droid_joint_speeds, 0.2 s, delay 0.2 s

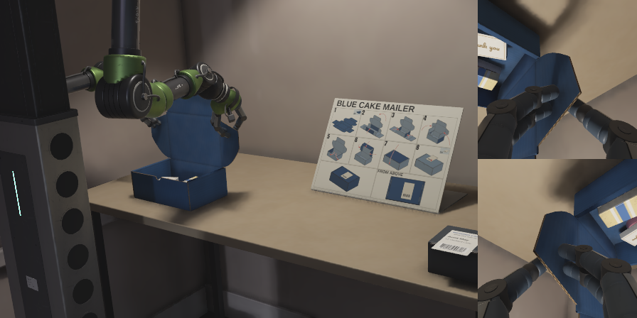R joints -14 -22 115 -30 -44 -107, 463 -136 996, 42 31 -85, -78 60 -16, 10, tips 0 -15 146, 12 10 147, -12 13 147. L joints 1 -22 115 -10 -37 -132, 470 193 996, 41 -32 -85, 80 57 17, 8, tips 0 16 146, 12 -7 146, -12 -13 147. Torso joints 812. Base. Camera -965 -1370 1423, 74 62 -26, 63 -77 -7

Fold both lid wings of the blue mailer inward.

[-0.36, -0.02, 0.09, -0.24, -0.93, 1.18, 1.00, 0.000, 0.068, -0.026, 0.000, -0.024, -0.020, 0.000, -0.051, -0.020, -0.36, -0.11, 0.14, -0.73, -0.74, 1.57, 1.00, 0.000, -0.023, -0.011, 0.000, 0.019, -0.011, 0.000, 0.032, -0.015, 0.000, 0.000, 0.000, 0.00]
